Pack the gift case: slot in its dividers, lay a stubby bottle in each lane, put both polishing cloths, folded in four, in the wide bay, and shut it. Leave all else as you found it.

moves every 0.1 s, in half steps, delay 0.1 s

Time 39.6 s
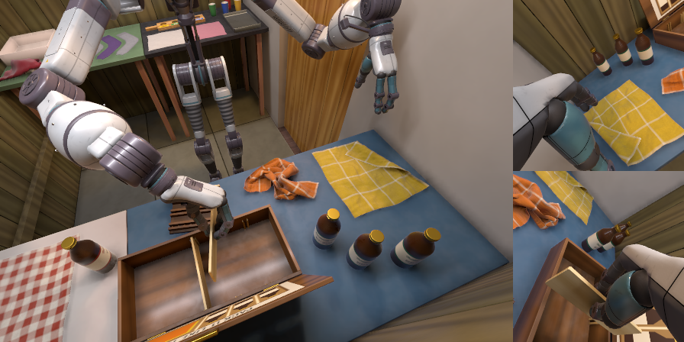C552 R465634313505593463599499511001t521545653i530566655m505568654e350588398 L586616420500600501477499597119t521513652i530370654m506370654e563624537

R517510473497466501500t503516495m501496499
R514514478497474501500
R509518484499484502500
R504512493499492502500
hold
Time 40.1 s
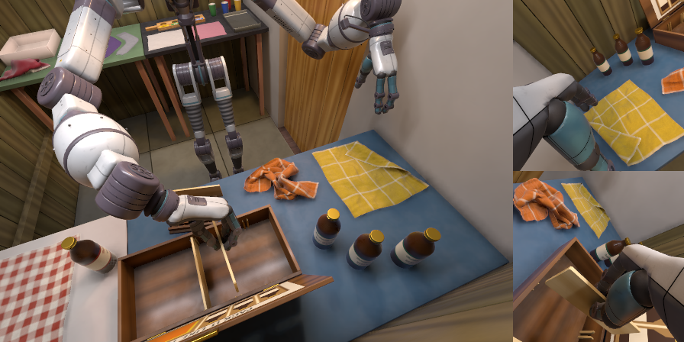C552 R469637307515592464593499538001t521545653i530566655m506568655e365586396 L586616420500600501477499597119t521513652i530370654m506370654e563624537

R497500501
hold
hold
hold
R501512498502504497500
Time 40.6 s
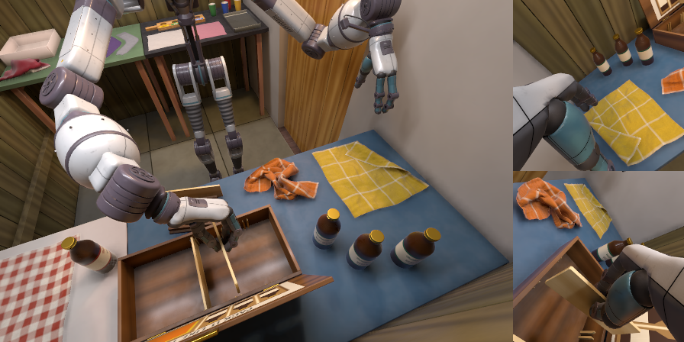C552 R469637307515592464592500539001t521545653i530566655m506568655e365587396 L586616420500600501477499597119t521513652i530370654m506370654e563624537

R501524498501508494500
R498528499501510494500
R498518499503508495500e491508504
R499514502
R501514503503500499500
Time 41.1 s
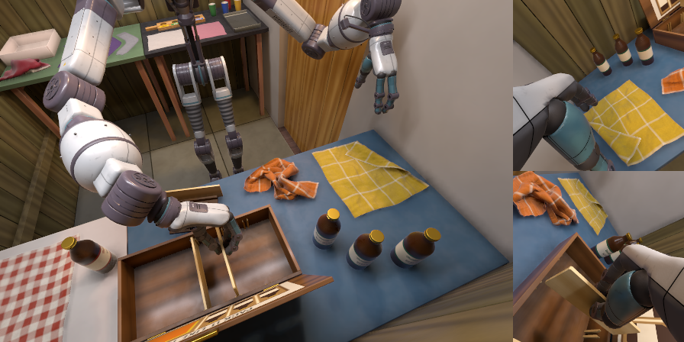C552 R469642306517592465594495533001t521545653i530566655m506568655e364590397 L586616420500600501477499597119t521513652i530370654m506370654e563624537

R502518501503500502500
R502518497505500503500
R501522494507500504500
R502528492505500503500
R502534492503500502500
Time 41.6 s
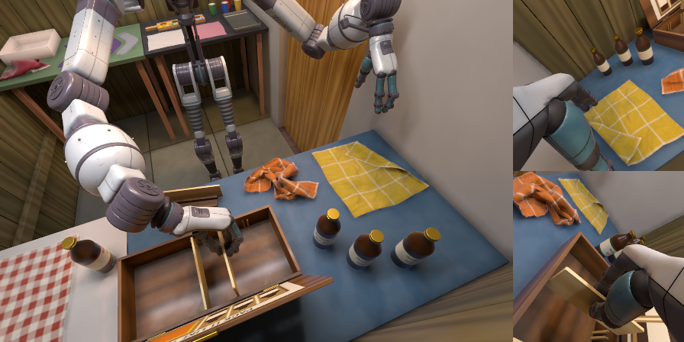C552 R469647307516594469594495533001t522546653i531566655m506568655e368590397 L586616420500600501477499597119t521513652i530370654m506370654e563624537

R500538496
R499548497
R499552497
R499546497
R498542499
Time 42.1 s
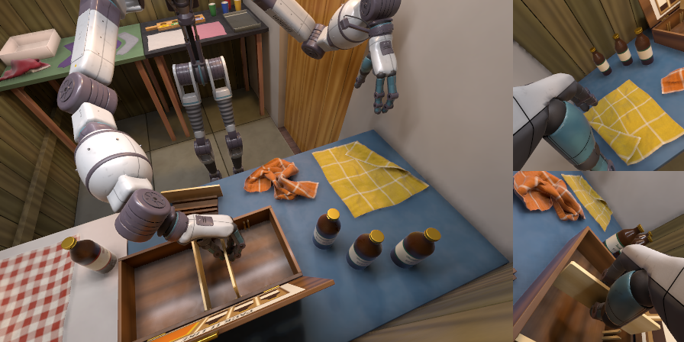C552 R470655306515594470594495533001t521546653i530566655m506568655e372592398 L586616420500600501477499597119t521513652i530370654m506370654e563624537

R498538499
R498534499
hold
R501498498t502511496m500498499
hold
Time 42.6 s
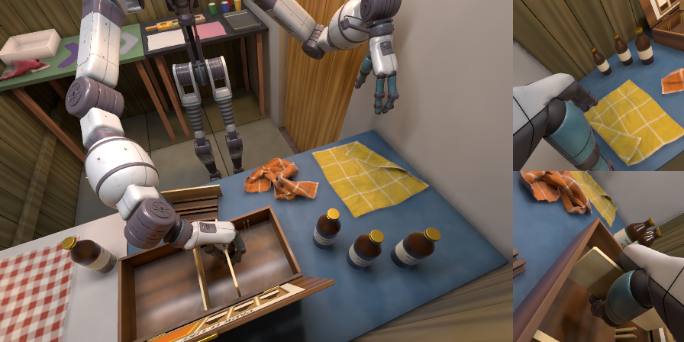C552 R470663306515594471594495533000t521550652i530563654m506564653e375595399 L586616419500600501477499597119t521513652i530370654m506370654e563624537

hold
hold
hold
hold
R498502499t501505499i499496499m500501501
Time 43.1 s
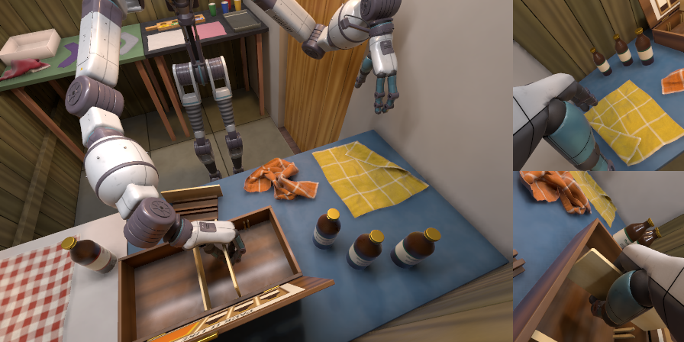C552 R470662306515594470594495533000t521551652i530563654m506563653e375595399 L586616420500600501477499597119t521513652i530370654m506370654e563624537

Rt501498500i499500500m500503501
Ri500499500
Ri500499500m500501501
Rt501501500
Rt501501500i500501499m500501500
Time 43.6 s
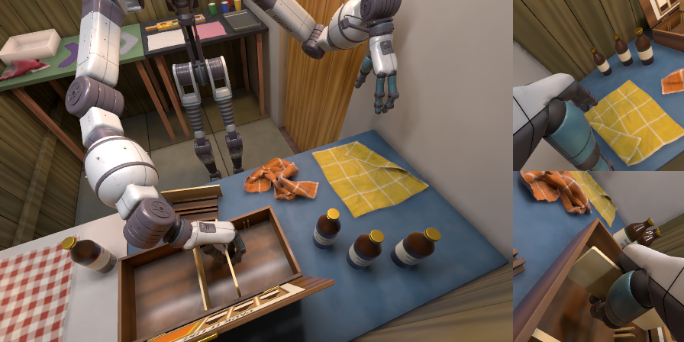C552 R470663306515594470594495533000t521548652i530563655m506566654e375595399 L586616420500600501477499597119t521513652i530370654m506370654e563624537

R502500501t500497500i500508501m500505500
R502500501498498499500t500493501i500514502m500509501
Rt501492501i500512500m500510500
R500502500497500501500
R500500500497500501500i500502499m500503500
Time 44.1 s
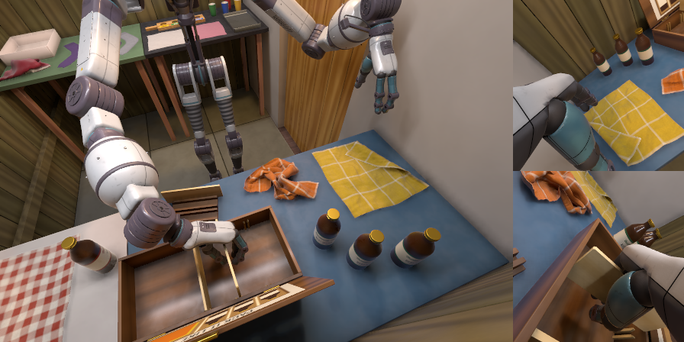C552 R470663306515594470594495533013t521541653i530575655m506575654e375595400 L586616420500600501477499597119t521513652i530370654m506370654e563624537

R500500500497498501500
R502500501t500499500
R502494501498498499500
R503486499497498501500
R502476497496498500500
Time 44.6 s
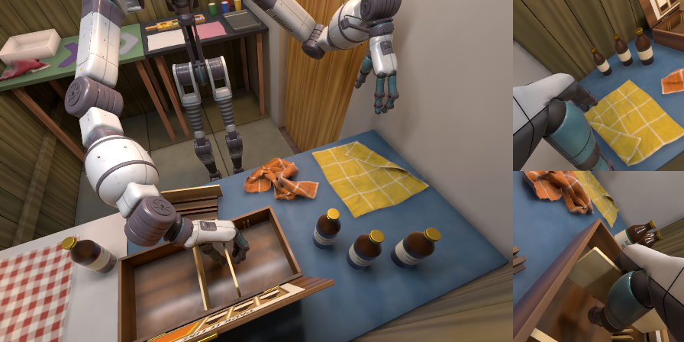C552 R470662306516593468594497535017t522539653i530577655m506577655e374596400 L586616420500600501477499597119t521513652i530370654m506370654e563624537

R502472497496498500500e488486493
R502474497497498501500e489484491
R502474497497498501500e492486493
R502476497496498500500
R503472495496498500500
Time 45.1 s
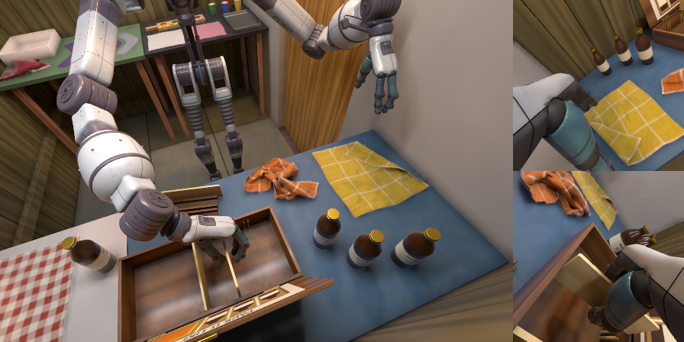C552 R471655305516592464593498537017t522539653i530577655m506577655e372593398 L586616420500600501477499597119t521513652i530370654m506370654e563624537

R502474497497498501500
R502476497497498501500
R501482498497498501500
hold
R500500500
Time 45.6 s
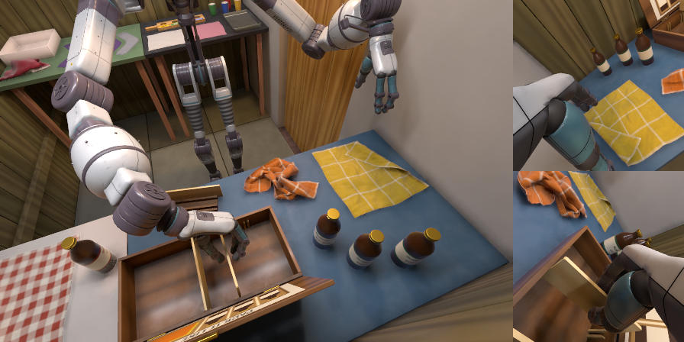C552 R471648304516591462592500538017t522539653i530577655m506577655e370590397 L586616420500600501477499597119t521513652i530370654m506370654e563624537

hold
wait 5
Rt500503500i500496500m500496500
Rt500505500i500494500m500495500
Ri500494500m500495500
Rt500504500i500494500m500495500
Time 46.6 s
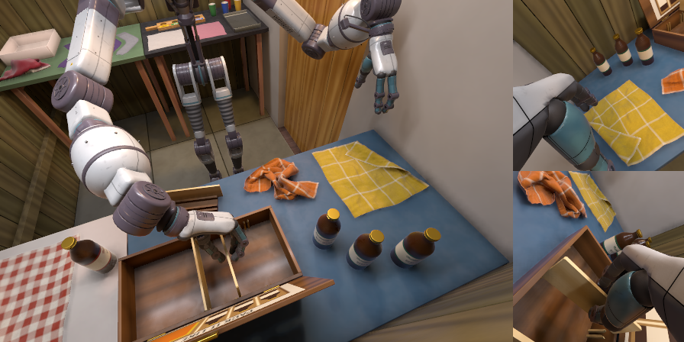C552 R471649304516591462592500538010t522542653i530573655m506573655e370590397 L586616420500600501477499597119t521513652i530370654m506370654e563624537

Rt500504500i500494500m500495500
Rt500504500i500494500m500495500
Rt500500499i500498499m500499499
R500498500t500506498i500495498m500499499
R500500500t501512496i499492497m500498498
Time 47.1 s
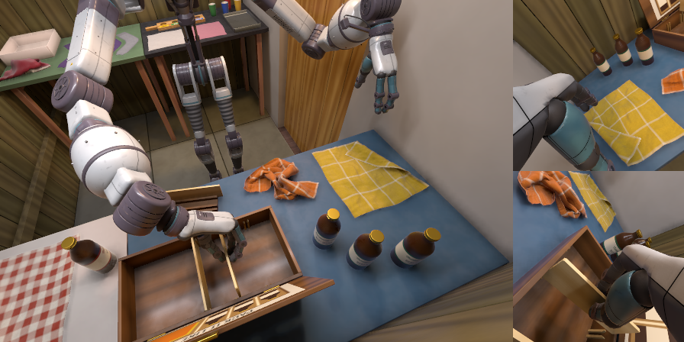C552 R471649304516591462592500538004t522544653i530568655m506568655e370590397 L586616420500600501477499597119t521513652i530370654m506370654e563624537

Rt501516495i499490496m500496498
hold
Rt501515495i500489496m500495498
hold
hold
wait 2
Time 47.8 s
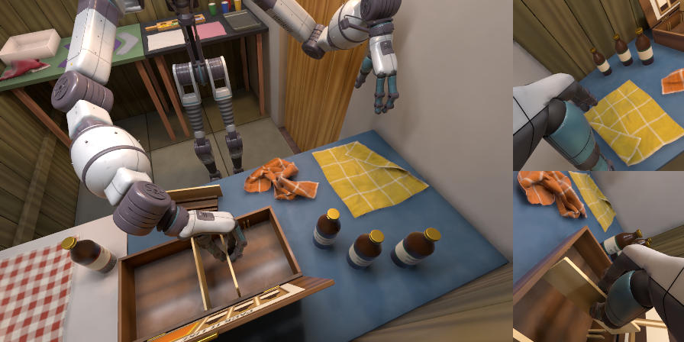C552 R471649304516591462592500538001t521546653i530567655m506568654e370590397 L586616420500600501477499597119t521513652i530370654m506370654e563624537

R500496500
R500492500503500502500
R498488499506500501500
R498488499506500501500
R498490499507500504500
R500490500507500504500
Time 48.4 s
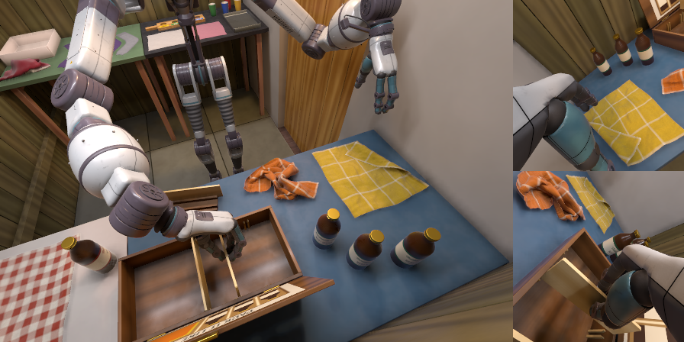C552 R471647304515593465592500538001t521546653i530567655m506568654e372588396 L586616420500600501477499597119t521513652i530370654m506370654e563624537

R500494500506500501500
hold
hold
R499498502
hold
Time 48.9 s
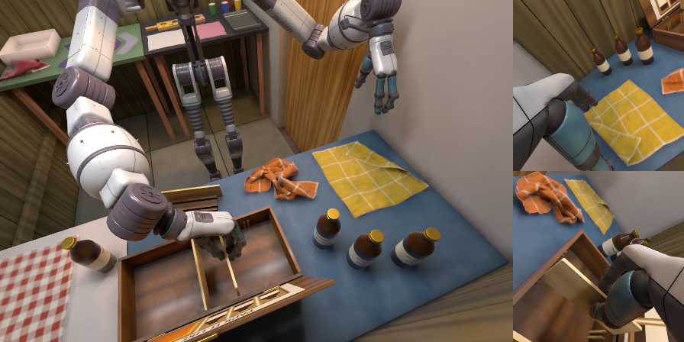C552 R471646304514594469592499538001t521546653i530567655m506568654e374586396 L586616420500600501477499597119t521513652i530370654m506370654e563624537

R500498500
R499500497504502497500
R500502496507504495500
R500504496508502498500
R502504497507500499500
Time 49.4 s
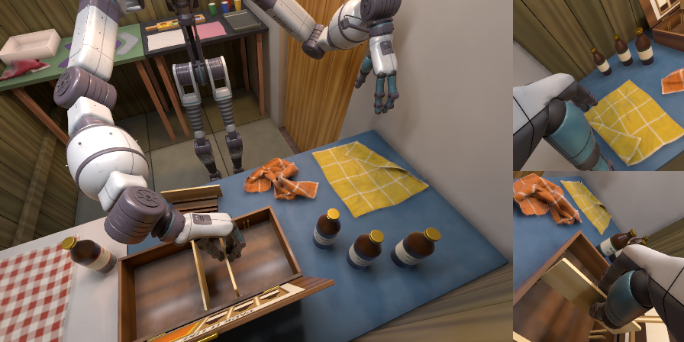C552 R471646303515595472593496537001t521546653i530567655m506568654e375586396 L586616420500600501477499597119t521513652i530370654m506370654e563624537

R501506498
R501510498503502502500
R500510500
R500506500502500501500t503515495m500496498
R498504499
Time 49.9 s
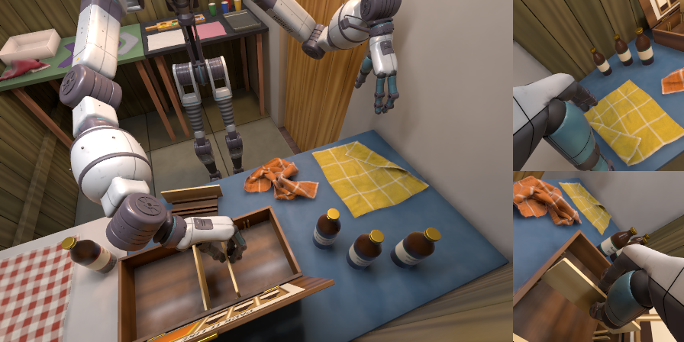C552 R471648303515596475593495536001t521546653i530567655m506568654e380585395 L586616420500600501477499597119t521513652i530370654m506370654e563624537

hold
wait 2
R500500500
R500502500
R499510502500502500500
R499520502499504497500
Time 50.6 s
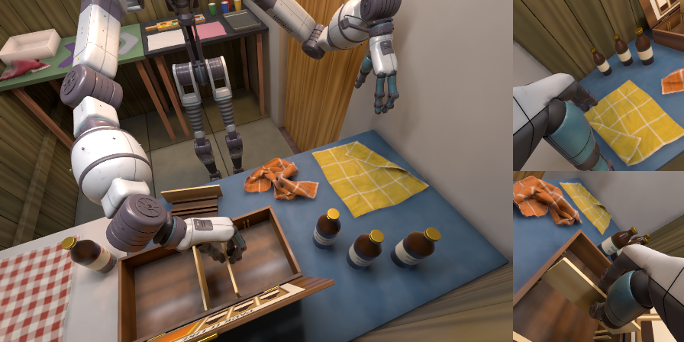C552 R471648303515596475593495536001t522546653i530567655m506568654e381585396 L586616420500600501477499597119t521513652i530370654m506370654e563624537

R499528502
R499534502
R500534500
R500534500
R502530501
